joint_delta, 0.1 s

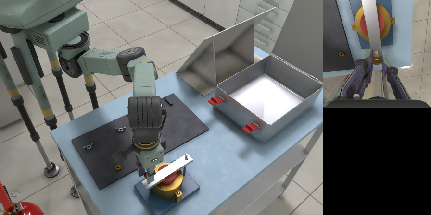R joints 2 114 84 49 76 110 66, 776 -301 163, 0 0 -100, 86 -51 0, 18. Torso joints 573. Base. Camera 1025 -643 862, -36 59 -72, 85 53 1

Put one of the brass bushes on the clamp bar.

R496496500509500496496495
